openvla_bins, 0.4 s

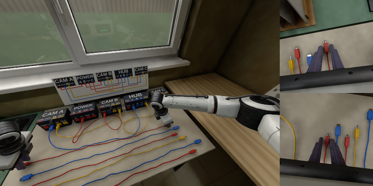R 177 197 599, 38 63 68, 28 62 -73, 23. L -547 332 440, -38 77 52, -27 -63 73, 23. Base. Camera 562, 0 -76 -65

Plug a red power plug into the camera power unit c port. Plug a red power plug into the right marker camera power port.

129 130 130 128 128 128 45 127 130 130 128 128 128 45 128 128 128
